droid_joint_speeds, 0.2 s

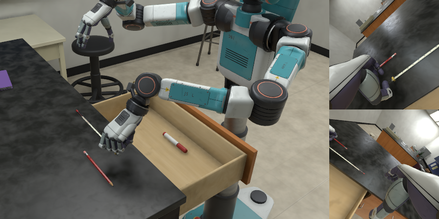R joints 65 52 -32 113 60 -103 38, 513 -269 1313, 0 0 -100, 100 0 0, 93, tips 15 -10 122, 21 103 119, 4 105 123, -13 105 119, -28 101 98. L joints 80 30 -80 82 52 -72 55, 649 96 1134, -4 0 -100, -100 0 4, 6, tips 17 -30 104, 18 -66 105, 6 -36 86, -9 -31 78, -18 -32 70. Torso joints 575. Camera 1047 801 1810, -52 -65 -55, -80 60 4

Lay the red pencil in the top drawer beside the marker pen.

[-0.01, 0.00, 0.00, 0.00, 0.00, 0.01, -0.01, 0.00, 0.000, 0.000, 0.000, 0.000, 0.000, 0.000, 0.000, 0.000, 0.000, 0.000, 0.000, 0.000, 0.000, 0.000, 0.000, 0.05, -0.33, -0.03, -1.00, 0.12, 0.48, -0.53, 0.94, 0.000, 0.000, 0.000, 0.000, 0.000, 0.000, 0.000, 0.000, 0.000, 0.000, 0.000, 0.000, 0.000, 0.000, 0.000, 0.003]
